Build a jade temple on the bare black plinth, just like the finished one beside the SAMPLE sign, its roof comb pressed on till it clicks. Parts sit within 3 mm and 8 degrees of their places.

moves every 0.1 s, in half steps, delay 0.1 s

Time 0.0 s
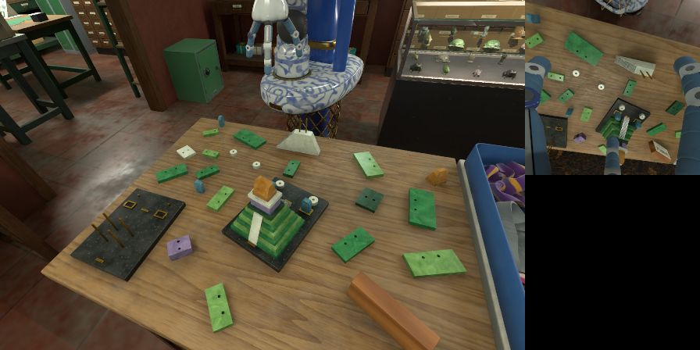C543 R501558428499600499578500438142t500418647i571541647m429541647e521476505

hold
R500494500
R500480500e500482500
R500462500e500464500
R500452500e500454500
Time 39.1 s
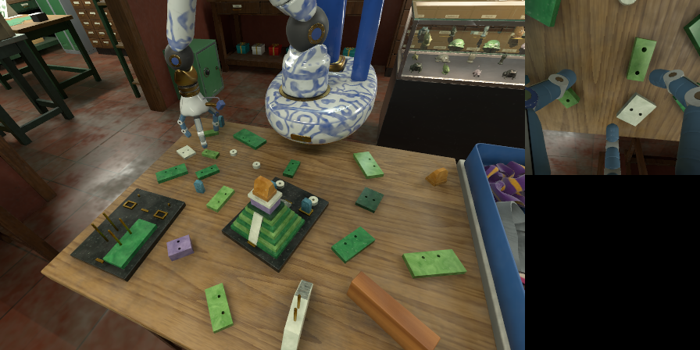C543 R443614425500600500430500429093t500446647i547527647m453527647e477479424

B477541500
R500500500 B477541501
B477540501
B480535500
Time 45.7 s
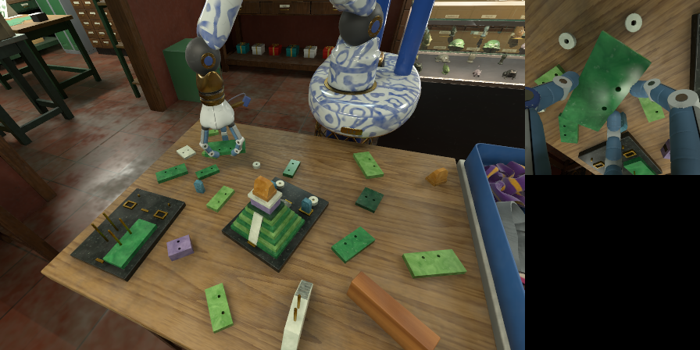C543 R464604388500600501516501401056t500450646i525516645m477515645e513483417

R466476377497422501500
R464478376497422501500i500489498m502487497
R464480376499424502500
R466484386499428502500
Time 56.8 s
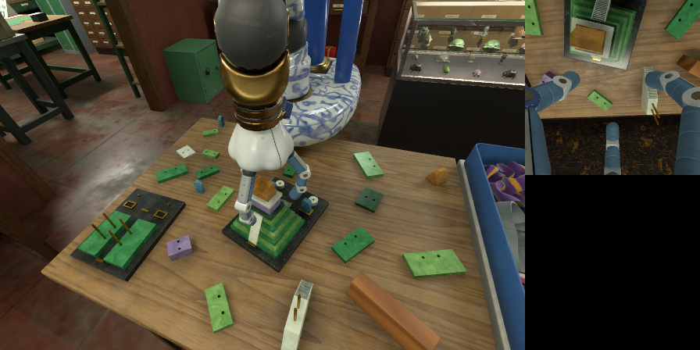C543 R499578321498600501555502416084t500450647i543525647m457525646e500476392

R630516483500524500500
R629520482500522500500
R626522483498522499500
R626528483499522497500
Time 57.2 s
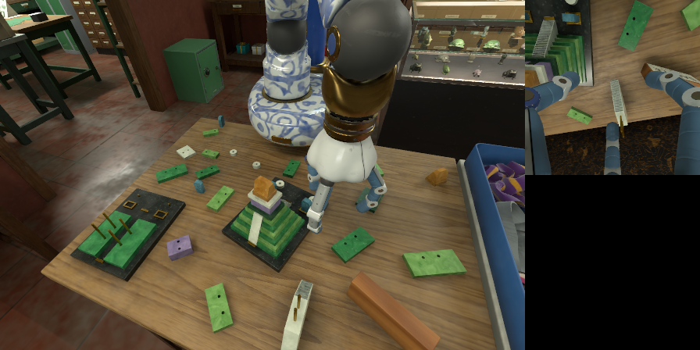C543 R526581317499600501540501408084t500450647i543525647m457525646e511479387

R628534484499524497500
R624540482498522499500
R621546483498522499500
R617556483498522499500
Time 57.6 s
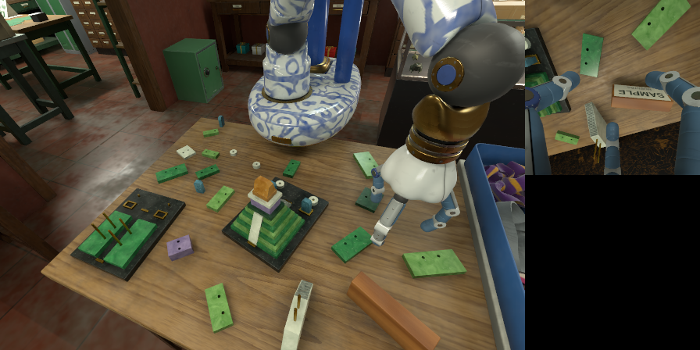C543 R552589313499600501524501403084t500450647i543525647m456525646e524486380

R612566485498520499500
R595576488498516499500
R574582489496512498500
R548576492497508496500
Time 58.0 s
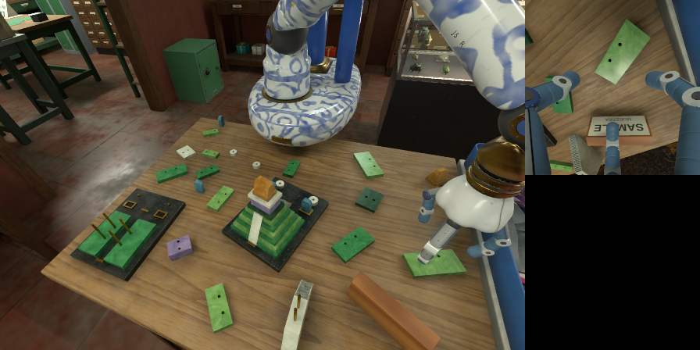C543 R575603311499600501510501401084t500450647i543525647m456525646e538500373

R522560495499504497500
R505534498
hold
R500502500498500499500
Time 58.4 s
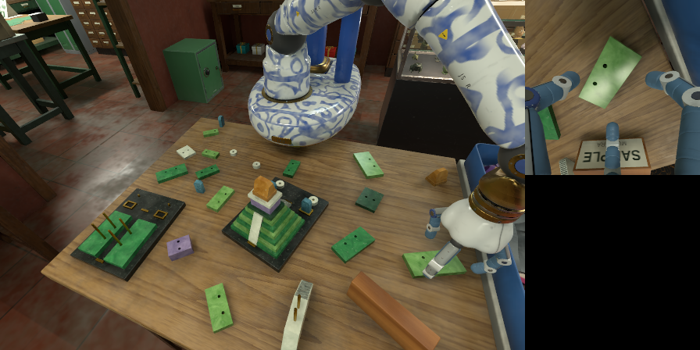C543 R579614310500600501507501400084t500450647i543525647m456525646e544509369

R498500499
hold
hold
hold
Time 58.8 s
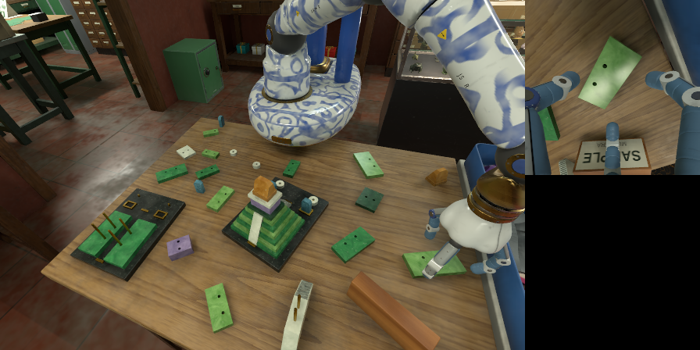C543 R579614310500600500507500400084t500450647i543525647m456525646e543509369

R503516499
R505532498
R504540497
R500538500499502502500
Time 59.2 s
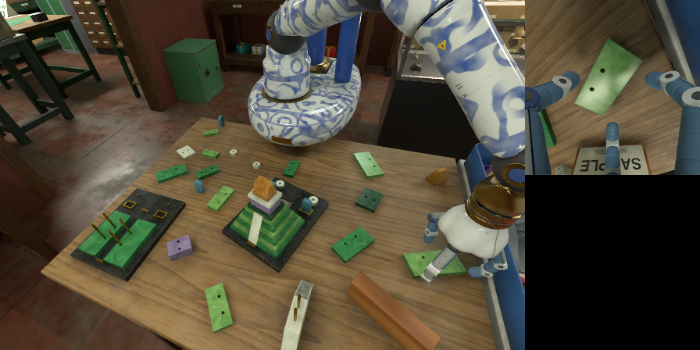C543 R580618309500600500507500400084t500450647i543525647m456525646e544512368

R500528500
R500520500500500500500t500503500i498498500m503498500
Rt500505500i496497500m504497500
Rt500505500m504497500
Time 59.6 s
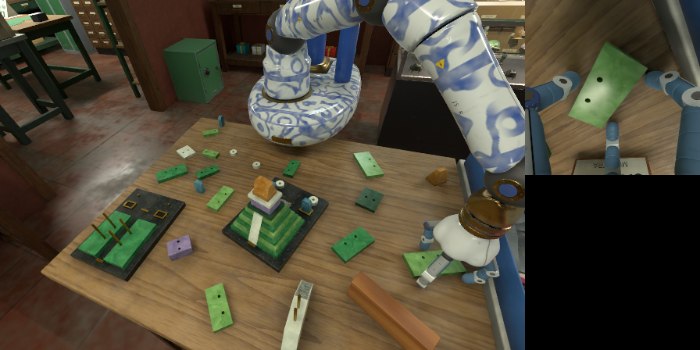C543 R580624309500600500507500400082t500451647i543525646m458524646e546516367

Rt500505500i496498500m504498500
Rt500505500i496498500m504498500
R500500500t500505500i496498500m504498500
Rt500499500i496498500m504498500
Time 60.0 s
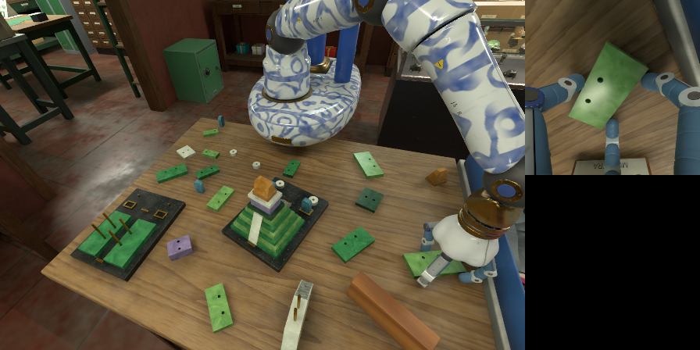C543 R580624309500600500507500400072t500457647i539522646m462522646e545516367

Rt500498500i496498500m504498500
Ri496498500m504497500
Ri496497500m504497500
Ri496497500m499500500
Ri496497500
Ri496497500m498501500
Ri496497500
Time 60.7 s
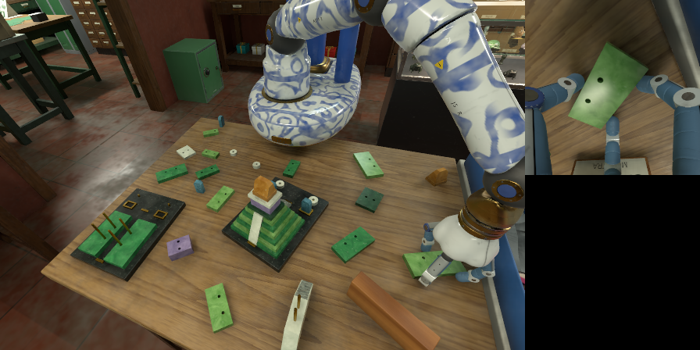C543 R580624309500600500507500400066t500456647i533519647m465520647e545516367

Ri495497500
Ri499499500
Rt500506499i494496498m507496499
Rt500511498i488492496m513492497
Rt500515497i483489494m517490495
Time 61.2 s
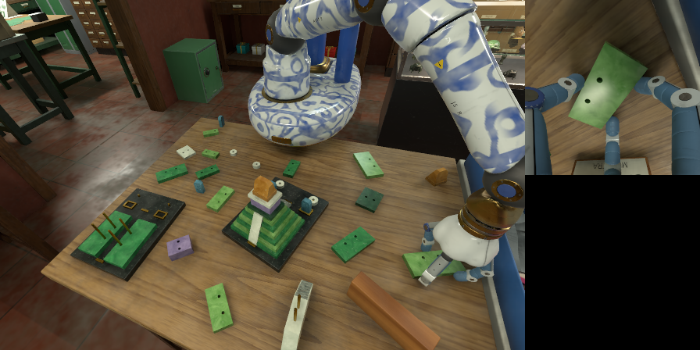C543 R580624309500600500506500400061t500457646i530518646m468519646e545516367

Ri486490495m512491496
R500496500t500518496i489489495m509490496
R500482500i494489497m505490498
R497460501t500517497i495488497
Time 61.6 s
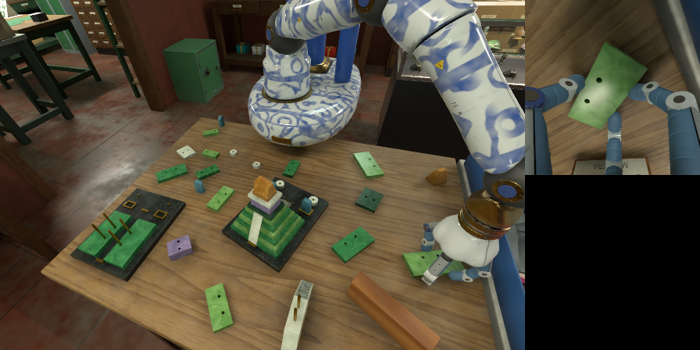C543 R580624309500600500507500400050t500457646i521517645m476517645e545516367

R486430502500498500500i491490496m509491496
R467410504500494500500
R441402507500488500500
R418406509500484500500
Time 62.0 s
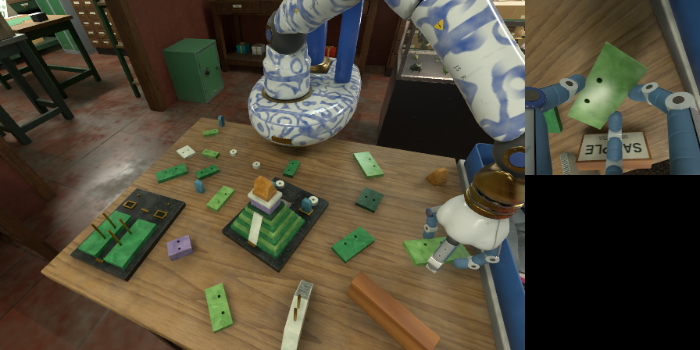C543 R575609310500600500509500400048t500458647i520517645m478517644e542507370

R402416510502480501500i493489496m506491497
R392428512502478501500
R385440513502476501500
R380446513502476501500
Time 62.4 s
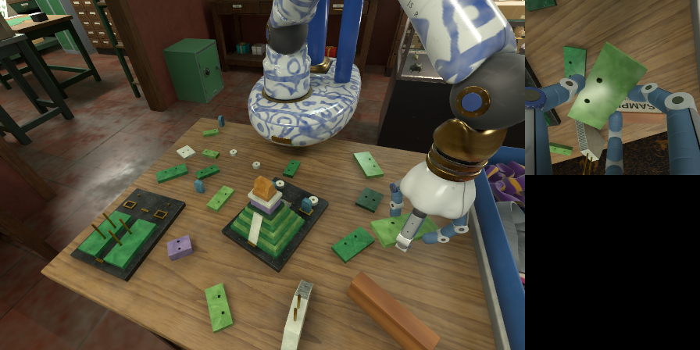C543 R555593312500600499524499403048t500457647i519517645m479517644e529491376

R380454513502476501500
R376458513504476502500i494488496m505491497
R375464515504476502500
R373468514502474501500
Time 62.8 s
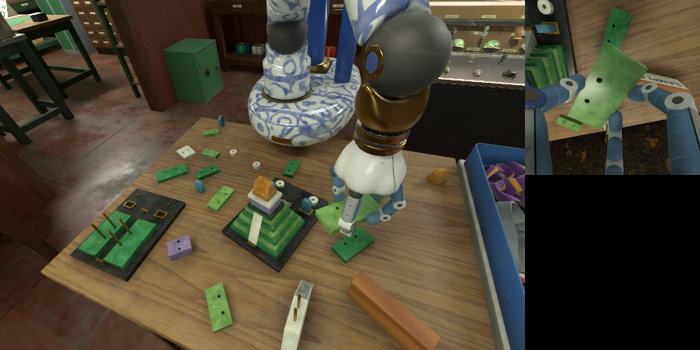C543 R529583315500600500541500409048t500457647i519517645m479517644e515482383

R376472513500474500500
R375476515502476501500i494487496m504490498
R373480514501476503500
R373484514501474503500
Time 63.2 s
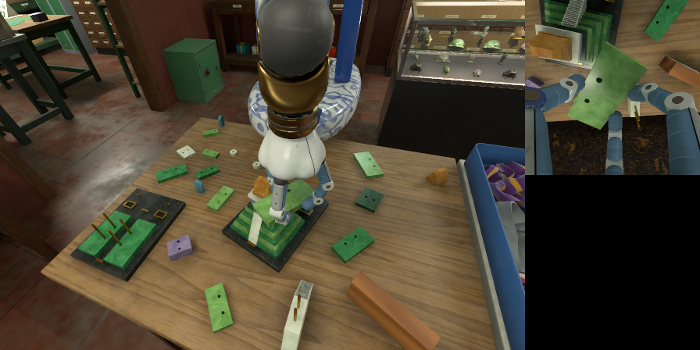C543 R503578318499600500557500418048t500457647i520517645m479517644e503478389

R373488514502474501500
R373492514502476501500
R375496515502476501500
R375500515499476502500
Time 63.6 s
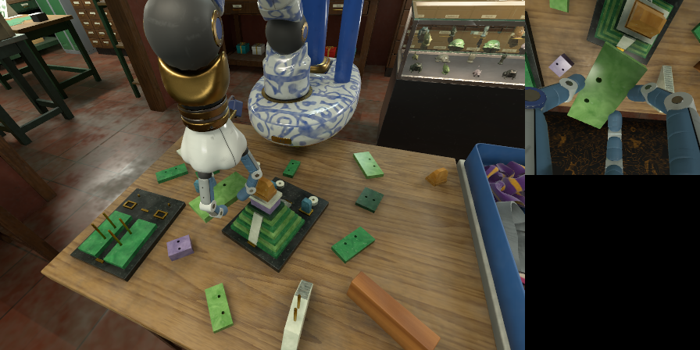C543 R475576321499600501571501430048t500457647i519517645m478516645e492478392

R373506514499474502500t500517496i495487496m504490497
R373512514499474502500
R376520513502476501500
R376526513502476501500
